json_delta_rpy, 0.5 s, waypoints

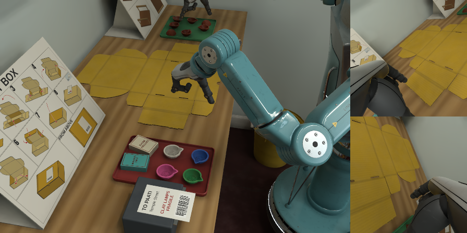R 650 -237 151, -1 -23 -97, 91 41 -11, 72, tips 15 -12 123, 15 105 124, 6 44 75. L 566 298 154, -12 -20 -97, -95 31 6, 71, tips 15 12 123, 15 -104 124, 6 -44 74. Base. Camera 443 1048 700, 17 -75 -64, -98 -22 0

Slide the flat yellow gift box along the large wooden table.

{"right": {"position": {"x": 0.1, "y": 0.0, "z": -0.2}, "thumb": {"thumb_x": -0.2, "thumb_y": 0.3, "thumb_z": 0.1}, "index": {"index_x": -0.1, "index_y": 0.2, "index_z": 0.5}, "middle": {"middle_x": 0.0, "middle_y": 0.0, "middle_z": -0.1}}, "left": {"position": {"x": 79.4, "y": -52.9, "z": -3.5}, "rotation": {"roll": 24.3, "pitch": -4.7, "yaw": -8.4}, "thumb": {"thumb_x": 0.0, "thumb_y": -0.3, "thumb_z": 0.1}, "index": {"index_x": -0.1, "index_y": -2.0, "index_z": -0.2}, "middle": {"middle_x": 0.3, "middle_y": -0.2, "middle_z": 0.2}}, "base": {"forward": 0.0, "left": 0.1, "turn_left": 0.0}}
